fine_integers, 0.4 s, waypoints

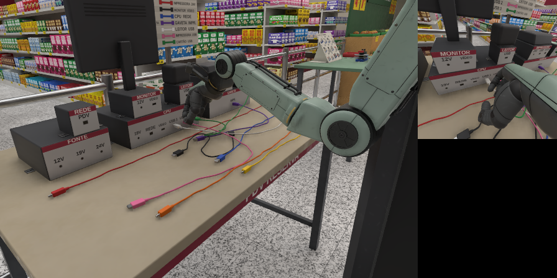R 54 -647 84, 35 -32 -88, -65 -76 2, 16, tips 22 32 129, 23 81 130, 8 52 89, -14 49 79. Base. Camera 661 -23 365, -70 -61 -37, -64 76 -3
5433,-64700,8358,27048,-9895,6701,1573,2176,3194,12851,2289,8106,13028,791,5247,8918,-1358,4852,7937,0,0,0

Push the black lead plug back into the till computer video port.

8602,-62394,7114,29425,-4020,7443,1669,2154,3128,12856,2283,8166,13044,791,5277,8878,-1356,4880,7864,-2,0,3
